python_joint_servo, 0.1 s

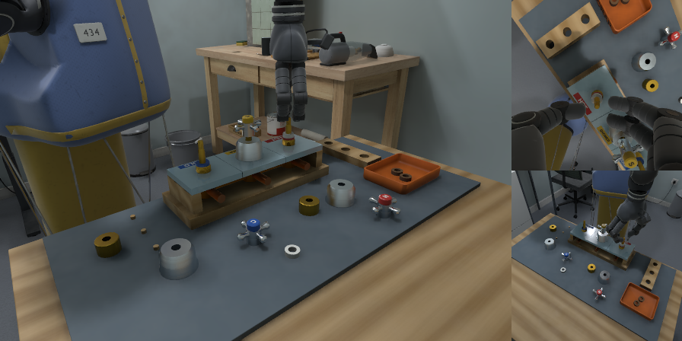R joints 124 16 -117 117 -61 21 -114, 632 25 959, 0 0 -100, 53 -85 0, 32, tips 0 -28 159, 15 26 161, -15 26 160. Torso joints 597. Camera 941 -592 1165, -48 76 -43, 85 52 -3
arm.servo_j([2.157, 0.286, -2.041, 2.039, -1.067, 0.369, -1.991])
arm.gripper.move(0.032)
arm.move_thumb(0.000, -0.028, 0.159)
arm.move_index(0.015, 0.026, 0.161)
arm.move_middle(-0.015, 0.026, 0.160)
torso.move(0.597)

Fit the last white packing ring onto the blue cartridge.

arm.servo_j([2.173, 0.319, -2.051, 2.032, -1.077, 0.388, -2.024])
arm.move_index(0.015, 0.027, 0.160)
arm.move_middle(-0.015, 0.027, 0.160)
